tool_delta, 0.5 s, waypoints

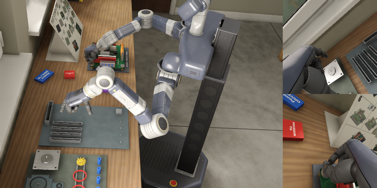R -160 1248 1657, -1 100 0, -88 -1 48, 0, tips 26 51 118, 17 53 122, 7 44 66, -10 42 59, -22 41 53. L -157 1042 1037, -1 100 -1, 100 1 0, 72, tips 15 13 123, 15 -106 123, 6 -43 74, -10 -40 66, -21 -39 59. Base. Camera 1293, 7 66 75, 99 -11 0

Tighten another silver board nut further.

R499498488500500500524t489468507i497521503m499499508r500499507l501498506 L500501500500500500501t500500500i500499500m500500500r500500500l500500499 B500500500
